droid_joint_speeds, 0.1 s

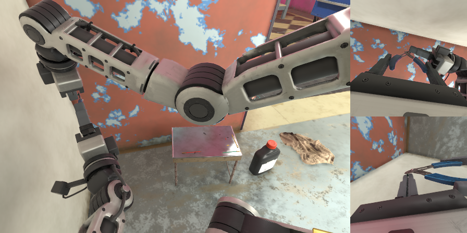R joints 53 -7 -11 60 -10 -91 129, 646 -150 564, 41 -16 -90, -79 43 -44, 2. L joints 39 3 -77 60 -94 -40 45, 566 -113 532, 84 -50 20, -17 10 98, 88. Torso joints 68. Camera 202 77 838, 39 -66 -65, -87 -50 -1

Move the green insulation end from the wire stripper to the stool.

[0.01, -0.02, -0.01, -0.01, -0.01, 0.00, 0.01, 1.00, 0.00, 0.00, 0.00, 0.00, 0.00, 0.00, 0.00, 0.16, 0.000]
